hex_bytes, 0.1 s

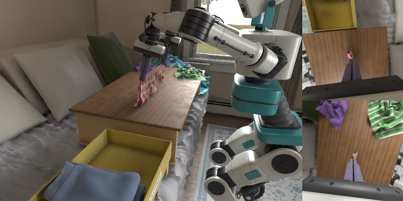R 78 287 1289, -21 98 7, 93 22 -31, 2. L -35 287 947, -21 98 7, -93 -22 31, 2. Base. Camera 1184, 1 39 92, 100 -2 0

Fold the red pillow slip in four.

80486584F82F8077FDFF38007948517C4806805FFF800800800
